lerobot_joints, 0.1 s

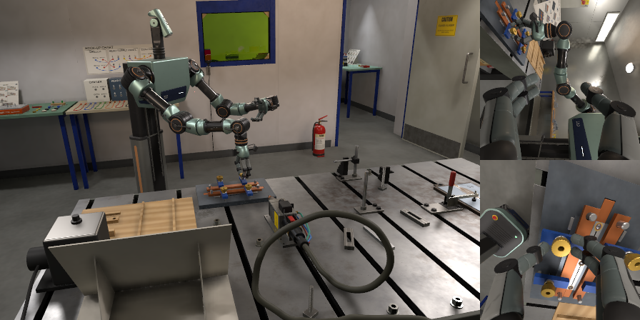R joints 46 -5 51 -4 -96 38, 640 -192 69, 0 -1 -100, 82 -57 1, 32, tips 0 -25 145, 12 24 146, -12 24 147. L joints 30 19 74 107 -99 100, 546 145 295, -6 -100 -4, -7 -3 100, 64, tips 0 41 146, 12 -40 147, -12 -40 147. Torso joints 774. Base. Camera 1370 -1574 707, -44 83 -34, 89 46 -4
{"right_j1.pos": 45.6, "right_j2.pos": -4.9, "right_j3.pos": 50.7, "right_j4.pos": -3.8, "right_j5.pos": -95.9, "right_j6.pos": 38.0, "right_grip.pos": 26, "right_thumb_x.pos": 0.0, "right_thumb_y.pos": -25.2, "right_thumb_z.pos": 145.1, "right_index_x.pos": 11.5, "right_index_y.pos": 24.5, "right_index_z.pos": 146.4, "right_middle_x.pos": -11.5, "right_middle_y.pos": 24.2, "right_middle_z.pos": 147.1, "left_j1.pos": 29.7, "left_j2.pos": 18.7, "left_j3.pos": 74.2, "left_j4.pos": 106.8, "left_j5.pos": -99.1, "left_j6.pos": 100.3, "left_grip.pos": 51, "left_thumb_x.pos": 0.0, "left_thumb_y.pos": 41.2, "left_thumb_z.pos": 145.7, "left_index_x.pos": 11.5, "left_index_y.pos": -39.9, "left_index_z.pos": 146.6, "left_middle_x.pos": -11.5, "left_middle_y.pos": -39.9, "left_middle_z.pos": 146.6, "t1.pos": 773.6, "forward.pos": 0.0, "left.pos": 0.0, "turn_left.pos": 0.0}

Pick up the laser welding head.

{"right_j1.pos": 45.5, "right_j2.pos": -4.7, "right_j3.pos": 50.7, "right_j4.pos": -3.5, "right_j5.pos": -95.8, "right_j6.pos": 9.4, "right_grip.pos": 26, "right_thumb_x.pos": 0.0, "right_thumb_y.pos": -24.8, "right_thumb_z.pos": 145.0, "right_index_x.pos": 11.5, "right_index_y.pos": 23.8, "right_index_z.pos": 146.4, "right_middle_x.pos": -11.5, "right_middle_y.pos": 23.9, "right_middle_z.pos": 147.0, "left_j1.pos": 29.7, "left_j2.pos": 18.7, "left_j3.pos": 74.2, "left_j4.pos": 106.8, "left_j5.pos": -99.1, "left_j6.pos": 100.3, "left_grip.pos": 51, "left_thumb_x.pos": 0.0, "left_thumb_y.pos": 40.7, "left_thumb_z.pos": 145.3, "left_index_x.pos": 11.5, "left_index_y.pos": -39.7, "left_index_z.pos": 146.8, "left_middle_x.pos": -11.5, "left_middle_y.pos": -39.7, "left_middle_z.pos": 146.8, "t1.pos": 773.6, "forward.pos": -0.1, "left.pos": -0.1, "turn_left.pos": 0.0}
